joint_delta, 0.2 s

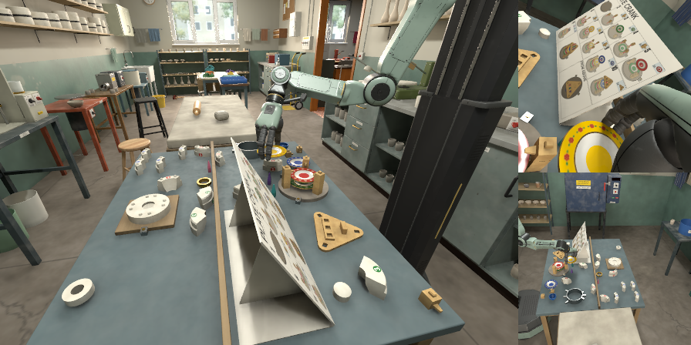R joints 26 12 89 37 -92 -74, 560 -90 160, 1 1 -100, 60 80 1, 104, tips 20 -6 149, 30 117 150, 8 117 150, -14 51 67. Torso joints 834. Base. Camera 792 677 501, -20 -85 -48, -97 24 -1

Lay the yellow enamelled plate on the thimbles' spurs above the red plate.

R499502496499501500485t501523503i499488502m501488500r500500500 B459500496
